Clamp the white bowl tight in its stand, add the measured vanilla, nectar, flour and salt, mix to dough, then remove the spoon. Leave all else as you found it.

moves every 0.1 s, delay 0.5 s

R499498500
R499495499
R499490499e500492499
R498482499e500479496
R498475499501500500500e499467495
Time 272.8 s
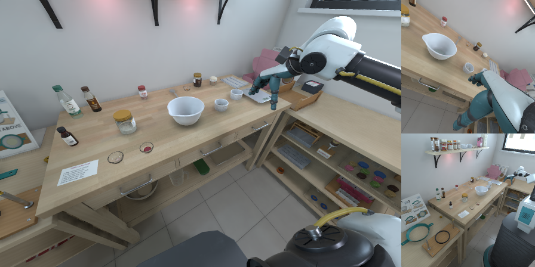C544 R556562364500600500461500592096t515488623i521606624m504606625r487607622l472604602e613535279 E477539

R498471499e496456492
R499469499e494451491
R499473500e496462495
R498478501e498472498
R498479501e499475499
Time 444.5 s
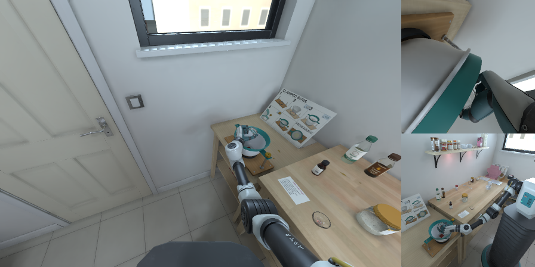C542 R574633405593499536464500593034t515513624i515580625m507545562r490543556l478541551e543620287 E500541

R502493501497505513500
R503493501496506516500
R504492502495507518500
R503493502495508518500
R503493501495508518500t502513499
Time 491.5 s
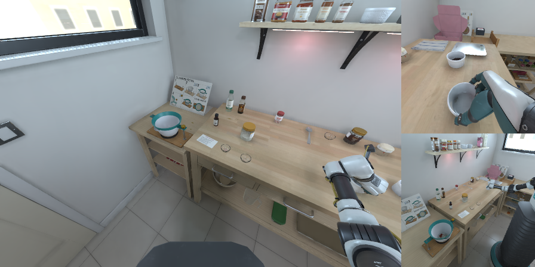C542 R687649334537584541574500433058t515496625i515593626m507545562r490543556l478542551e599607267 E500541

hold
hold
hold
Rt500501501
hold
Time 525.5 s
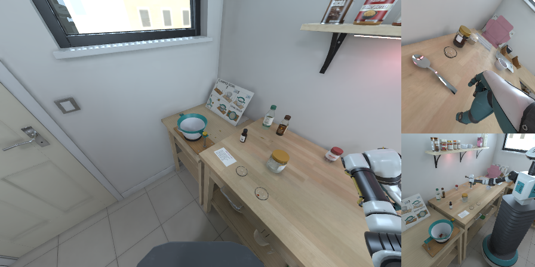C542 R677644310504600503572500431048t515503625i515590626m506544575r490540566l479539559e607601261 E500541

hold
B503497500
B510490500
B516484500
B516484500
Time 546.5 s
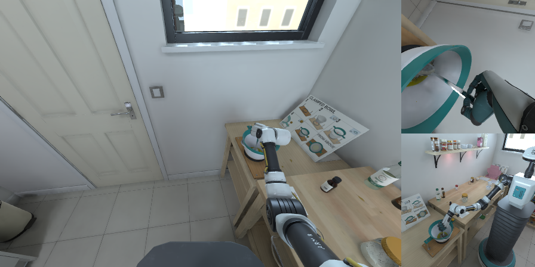C542 R586635408552548571415519549004t518533607i518559608m507544565r490542557l478541552e561617288 E500541

R521497482
R509498474499500499500
R495499470498500499500t499503498
R480499475498500500500
R469498486498500501500
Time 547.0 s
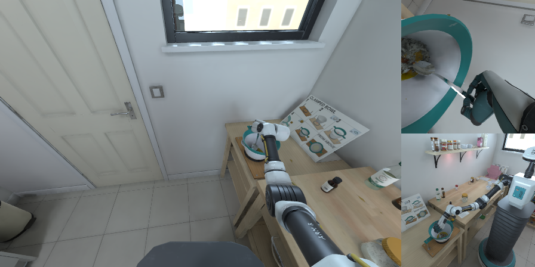C542 R591634415552546572415519550004t518533607i518559608m507544565r490542557l478541552e563610294 E500541

R464499501499500502500
R467498515
R479498526502500501500
R492497531
R508497529503500500500
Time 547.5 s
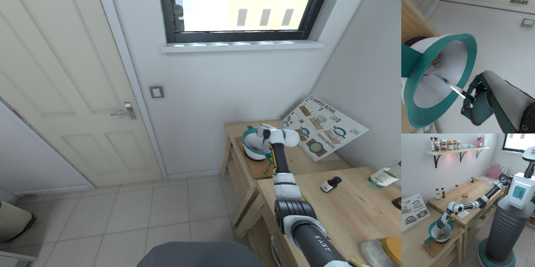C542 R594634404553547571415521549004t518533607i518559608m507544565r490542557l478541552e567618285 E500541

R520496524503500499500
R530497510
R535496498501500498500
R535497489
R530496484500500498500
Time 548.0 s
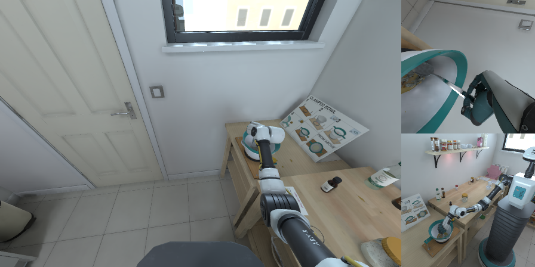C542 R582635412552548571415519549004t518533607i518559608m507544565r490542557l478541552e558615291 E500541

R516498474499500499500
R500499465497500500500
R484500463497500501500
R474498468497500501500
R465497478
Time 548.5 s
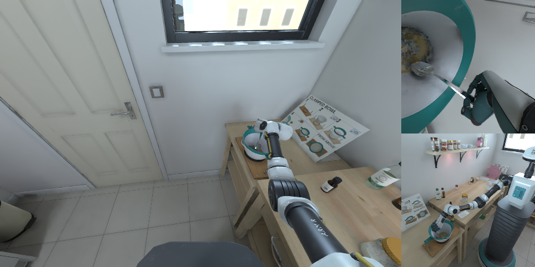C542 R596634417553545572415519550004t518533607i518559608m507544565r490542557l478541552e565607296 E500541

R461496490498500501500
R462497504499500502500
R468498515500501502500
R478499526502501501500
R488499533503500500500
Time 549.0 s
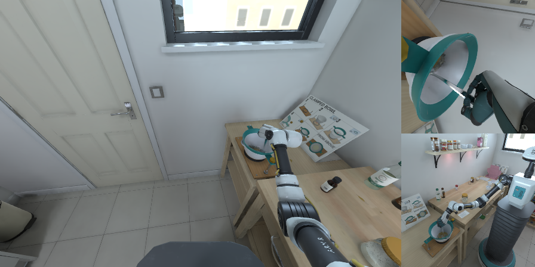C542 R596635402552548570415521549004t518533607i518559608m507544565r490542557l478541552e569618283 E500541

R501498536503500500500
R513498535503500499500
R525496529503500499500
R533495520503499498500
R537494507
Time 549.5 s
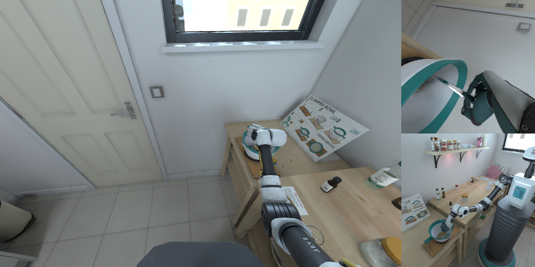C542 R580634405552550570415519549004t517533607i518559608m507544565r490542557l478541552e558620286 E500541

R536495495501500498500
R529497482500500499500
R521499472499500499500
R509500464498500499500
R498500461497500500500
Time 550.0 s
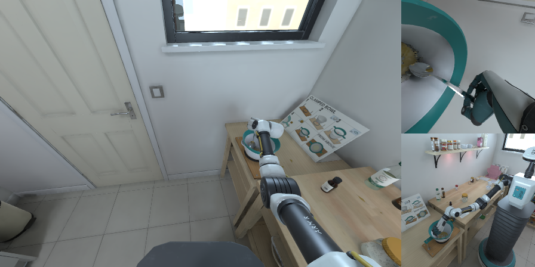C542 R587634421552545572415518550004t517533607i518559608m507544565r490542557l478541552e559604300 E500541

R484500462497500501500
R474498468497500501500
R465498479497500501500
R462497490498501502500
R463497504
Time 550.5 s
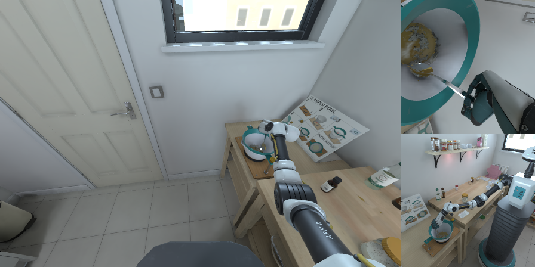C542 R601634412553545572415520549004t517533607i518559608m507544565r490542557l478541552e569609292 E500541

R467498515501500501500
R477498526502500501500
R488499533502500501500
R502498536503500500500
R513498535503500499500
